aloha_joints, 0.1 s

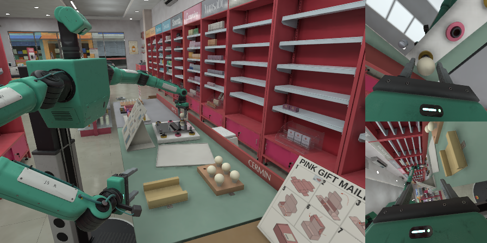R joints 54 86 -98 105 3 56 -46, 412 -350 183, 22 96 -16, 1 -16 -99, 74. L joints 65 73 -91 45 103 -67 -157, 483 813 86, 0 -1 -100, -80 60 0, 60. Torso joints 753. Base. Camera 646 -1005 618, -8 95 -30, 100 8 -2
[1.134, 1.271, -1.590, 0.792, 1.805, -1.177, -2.747, 0.54, 0.946, 1.504, -1.706, 1.825, 0.051, 0.981, -0.806, 0.67, 0.753, 0.000, 0.000, 0.000]

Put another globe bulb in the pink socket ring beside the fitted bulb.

[1.140, 1.277, -1.589, 0.803, 1.799, -1.182, -2.723, 0.54, 0.946, 1.504, -1.706, 1.825, 0.051, 0.981, -0.806, 0.67, 0.753, 0.000, 0.000, 0.000]
